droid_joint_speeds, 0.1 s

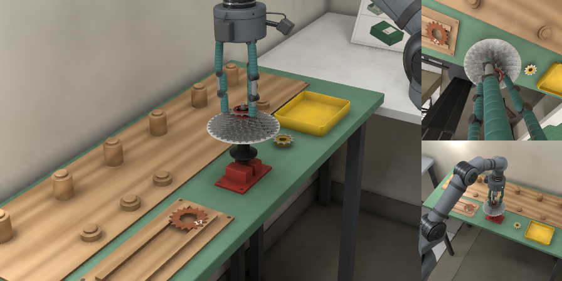R joints 25 -7 51 69 -18 78 -104, 622 -179 163, -8 9 -99, 89 -45 -11, 56. Torso joints 865. Base. Camera -37 899 775, 50 -72 -48, -83 -55 -3

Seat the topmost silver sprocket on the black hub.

[0.01, -0.07, -0.31, 0.55, 0.10, -0.56, 0.24, 0.61, 0.000, 0.000, 0.000, 0.00]
